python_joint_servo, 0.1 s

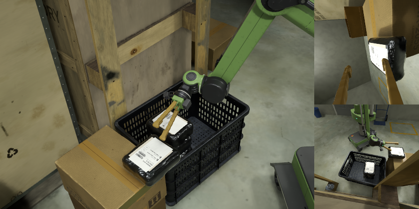R joints -67 61 158 70 77 4, 127 798 577, -76 56 -32, 25 -19 -95, 96. Torso joints 20. Camera -846 769 1614, 74 2 -68, -2 -100 -6
arm.servo_j([-1.165, 1.066, 2.751, 1.228, 1.351, 0.073])
arm.gripper.move(0.096)
torso.move(0.020)

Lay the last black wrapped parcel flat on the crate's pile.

arm.servo_j([-1.105, 1.119, 2.798, 1.273, 1.414, 0.040])
